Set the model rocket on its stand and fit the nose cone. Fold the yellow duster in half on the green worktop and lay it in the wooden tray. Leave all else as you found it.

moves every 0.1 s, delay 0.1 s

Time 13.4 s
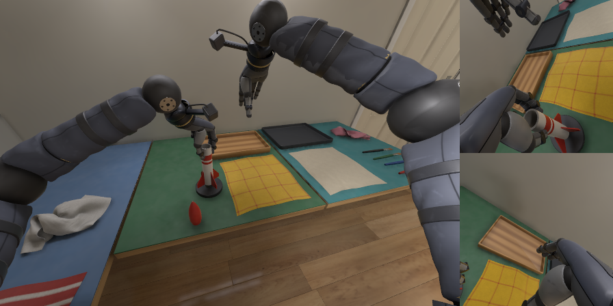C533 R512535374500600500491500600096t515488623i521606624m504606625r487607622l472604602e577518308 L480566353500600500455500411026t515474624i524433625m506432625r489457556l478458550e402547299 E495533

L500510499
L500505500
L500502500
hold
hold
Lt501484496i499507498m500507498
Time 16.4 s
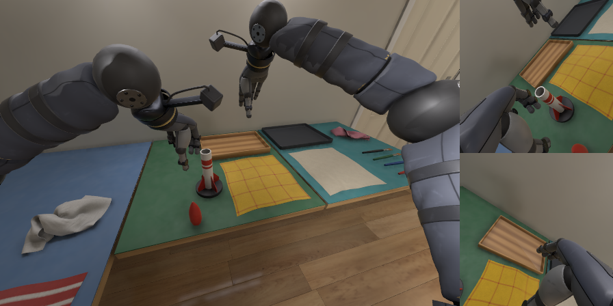C533 R512536374500600500491500600096t515488623i521606624m504606625r487607622l472604602e577518308 L474556329500600501494501400051t515487624i523420625m506420625r490460566l479461559e397535292 E495533

L503538479499486500500e505493501
L502528487499490500500e507496503
L501515494499495500500e504496501
hold
hold
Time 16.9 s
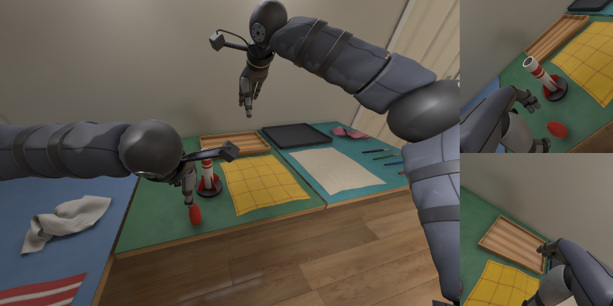C533 R512536374500600500491500600096t515488623i521606624m504606625r487607622l472604602e577518308 L475573319500600500517500401051t515487624i523420625m506420625r490460566l479461559e398531292 E495533

L500500500500500500500
L500500500
L500501500
L500506501
L500513501
L500525501
L500534501
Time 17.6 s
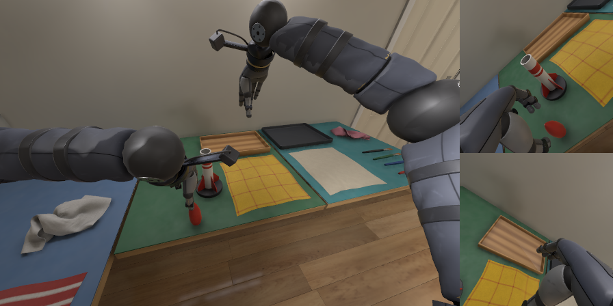C533 R512536374500600500491500600096t515488623i521606624m504606625r487607622l472604602e577518308 L475576319500600500517500401051t515487624i523420625m506420625r490460566l479461559e398533293 E495533

L500537501
L500533500
L501524499
L501515499e501505502
L500507500
